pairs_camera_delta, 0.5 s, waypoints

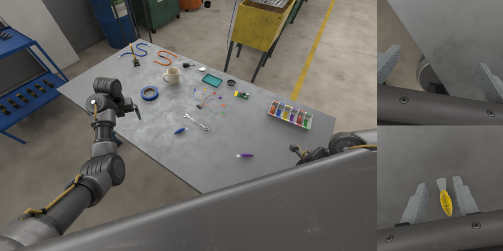R 434 230 665, 0 55 84, 91 -34 22, 37. L -302 -30 743, 0 55 84, 97 -22 14, 110. Base. Camera 723, 0 -55 -84

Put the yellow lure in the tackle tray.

R: position x=+1 y=+14 z=+23 rotation rx=+0.1 ry=+0.1 rz=+0.2 grip=-11 | L: position x=+0 y=+0 z=+0 | base forward=+0 left=+0 turn_left=+0.0
